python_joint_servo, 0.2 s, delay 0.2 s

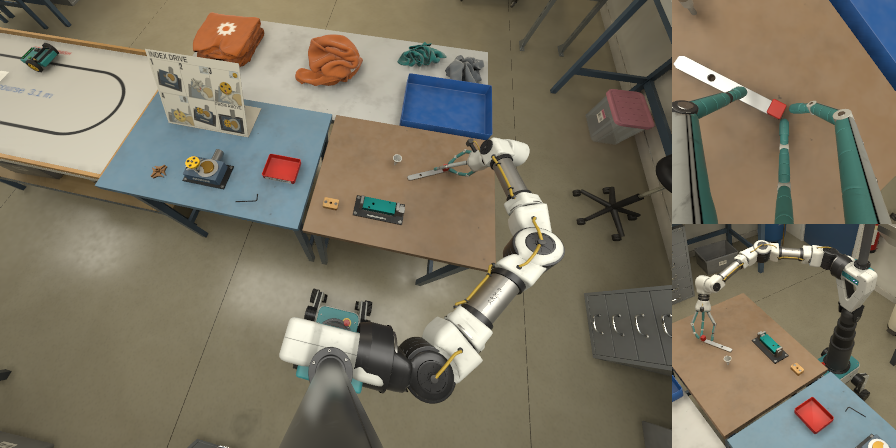R joints 104 40 -112 56 121 -55 72, 829 -345 878, 36 33 -87, 46 -88 -14, 53, tips 0 -67 199, 13 8 200, -13 8 200. Torso joints 285. Base. Camera 112 4 1784, 35 9 -93, 22 -97 -1
arm.servo_j([1.814, 0.698, -1.957, 0.983, 2.114, -0.962, 1.250])
arm.gripper.move(0.053)
arm.move_thumb(0.000, -0.067, 0.199)
arm.move_index(0.013, 0.008, 0.200)
arm.move_middle(-0.013, 0.008, 0.200)
torso.move(0.285)
base.move(0.000, 0.000, 0.000)

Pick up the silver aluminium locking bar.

arm.servo_j([1.814, 0.699, -1.957, 0.984, 2.113, -0.961, 1.251])
arm.gripper.move(0.030)
arm.move_thumb(0.000, -0.042, 0.199)
arm.move_index(0.007, 0.004, 0.200)
arm.move_middle(-0.008, 0.004, 0.200)
